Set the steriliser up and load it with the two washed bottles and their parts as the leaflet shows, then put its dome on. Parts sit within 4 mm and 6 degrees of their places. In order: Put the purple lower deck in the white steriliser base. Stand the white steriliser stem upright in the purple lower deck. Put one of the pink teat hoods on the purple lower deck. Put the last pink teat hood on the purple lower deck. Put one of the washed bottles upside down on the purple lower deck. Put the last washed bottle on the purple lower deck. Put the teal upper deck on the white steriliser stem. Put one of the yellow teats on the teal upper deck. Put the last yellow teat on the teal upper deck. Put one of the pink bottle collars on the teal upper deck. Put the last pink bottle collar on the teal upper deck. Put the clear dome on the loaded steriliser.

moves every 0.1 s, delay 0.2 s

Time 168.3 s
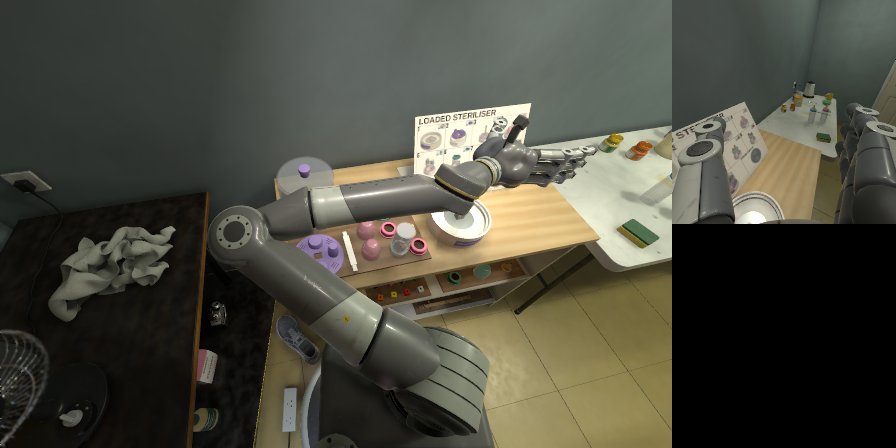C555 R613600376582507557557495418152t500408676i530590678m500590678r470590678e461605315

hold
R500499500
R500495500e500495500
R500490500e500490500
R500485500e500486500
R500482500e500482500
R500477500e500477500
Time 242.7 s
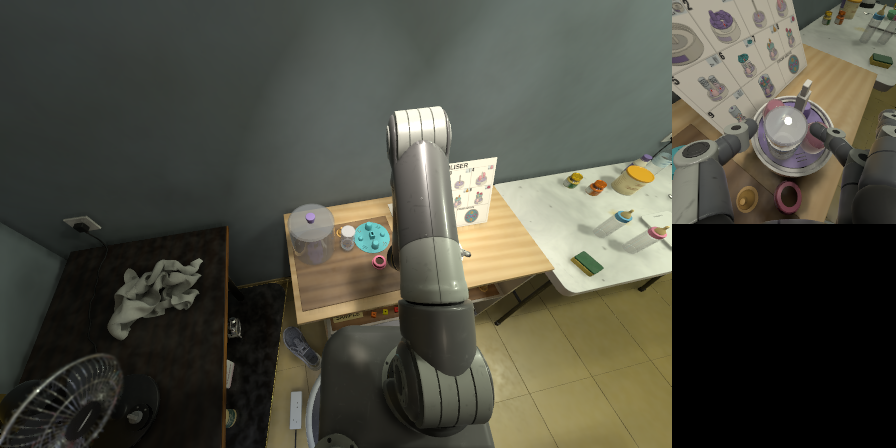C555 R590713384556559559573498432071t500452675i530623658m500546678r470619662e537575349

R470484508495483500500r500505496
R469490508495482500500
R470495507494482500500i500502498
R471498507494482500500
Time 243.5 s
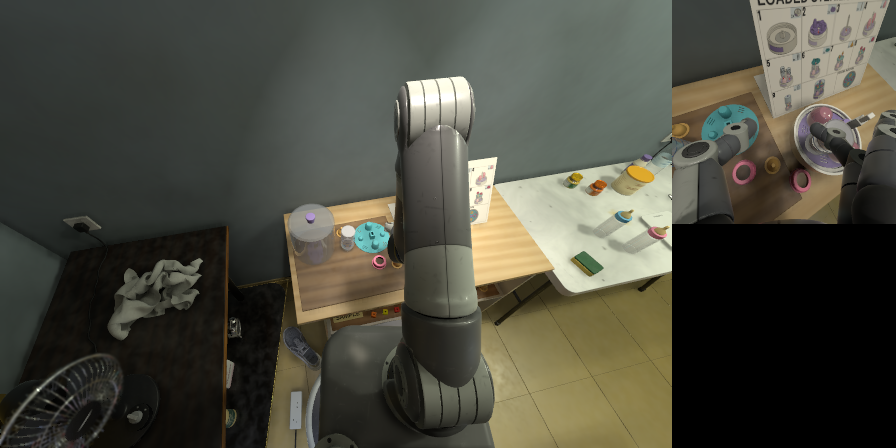C555 R565705390524568569597489478072t500451675i530623659m500546678r470623659e537560340

R474503505494482500500
R475504505494483500500
R475505505494483500500r500503497
R474505505494482500500
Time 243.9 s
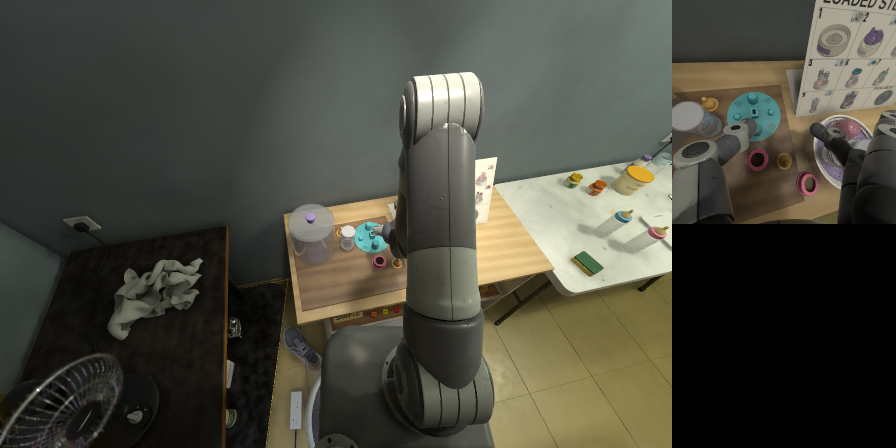C555 R553707393506574566599487505072t500451675i530623659m500546678r470623659e538558338

R474505505494482500500e505497498
R474505506493482500500e505499499
R473506506493482500500e508500500
R473507506494482501500e511502502
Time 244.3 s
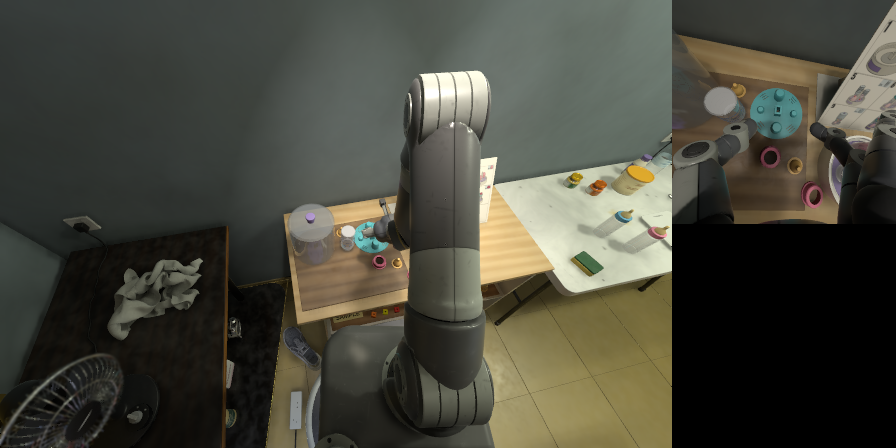C555 R541709395490580559593488533072t500451675i530623659m500546678r470622659e540557338

R472508506494483501500e512505504
R470509506494483500500
R468511506494482500500
R469512506494484500500
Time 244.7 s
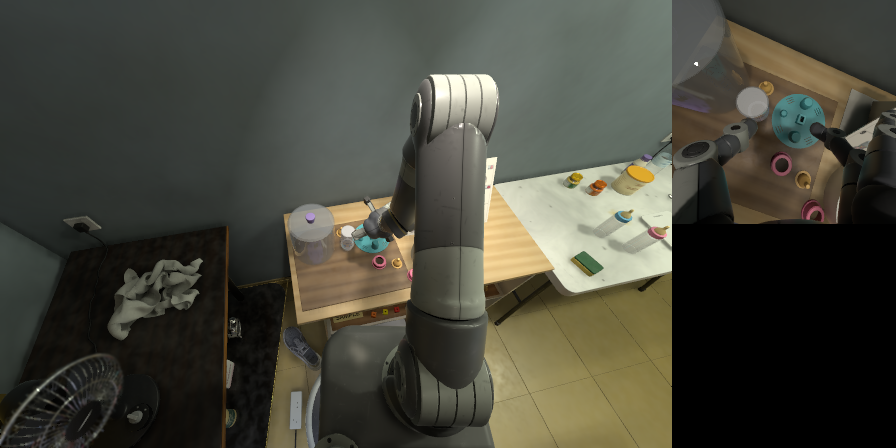C555 R528713397476585546581491558072t500451675i530623659m500546678r470622659e544559340

R473511506495486500500
R479508504497490500500
R486505503498494501500
R493502501
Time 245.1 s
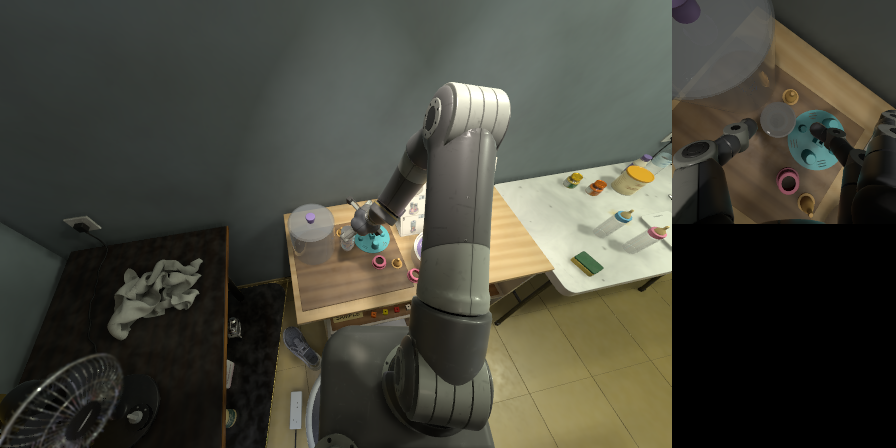C555 R516718399468588534567495574072t500451675i530623659m500546678r470622659e551565343

hold
R500500499500500500500
hold
hold
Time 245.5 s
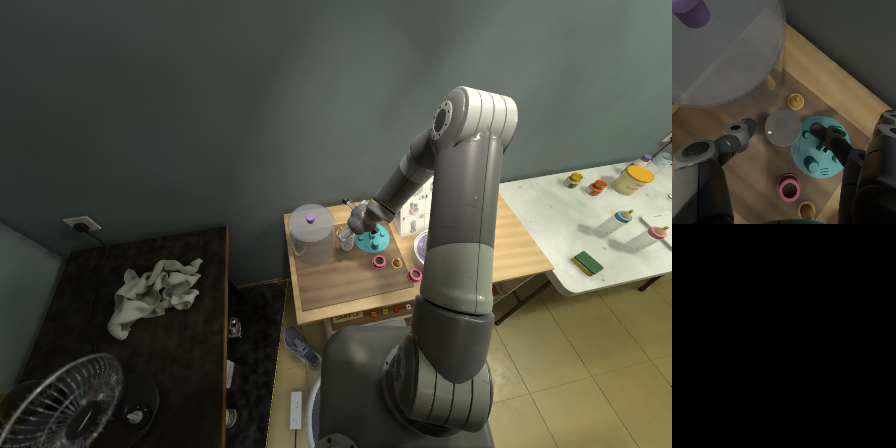C555 R514719400467589533566497575072t500451675i530623659m500546678r470622659e554566344

R500505500
R500512500
R500518500e488513509
R500519501e487514510
